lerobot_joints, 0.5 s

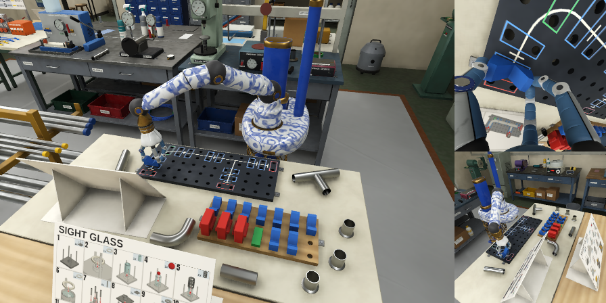R joints 40 56 -21 61 25 74 -152, 448 -420 58, 1 18 -98, -1 98 18, 50, tips 0 -79 146, 9 5 147, -9 5 147. Torso joints 537. Base. Camera 1298 118 818, -77 -21 -60, -25 97 -1
{"j1.pos": 40.3, "j2.pos": 56.2, "j3.pos": -20.6, "j4.pos": 61.0, "j5.pos": 24.8, "j6.pos": 74.4, "j7.pos": -152.4, "grip.pos": 35, "thumb_x.pos": 0.0, "thumb_y.pos": -78.7, "thumb_z.pos": 145.6, "index_x.pos": 8.7, "index_y.pos": 4.9, "index_z.pos": 147.5, "middle_x.pos": -8.6, "middle_y.pos": 4.8, "middle_z.pos": 147.4, "t1.pos": 536.8, "forward.pos": 0.0, "left.pos": 0.0, "turn_left.pos": 0.0}

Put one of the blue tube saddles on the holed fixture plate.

{"j1.pos": 40.3, "j2.pos": 57.1, "j3.pos": -20.3, "j4.pos": 61.3, "j5.pos": 24.9, "j6.pos": 73.0, "j7.pos": -152.6, "grip.pos": 25, "thumb_x.pos": 0.0, "thumb_y.pos": -68.8, "thumb_z.pos": 148.1, "index_x.pos": 3.3, "index_y.pos": -3.1, "index_z.pos": 143.2, "middle_x.pos": -3.2, "middle_y.pos": -3.1, "middle_z.pos": 143.1, "t1.pos": 536.8, "forward.pos": 0.0, "left.pos": 0.1, "turn_left.pos": 0.0}
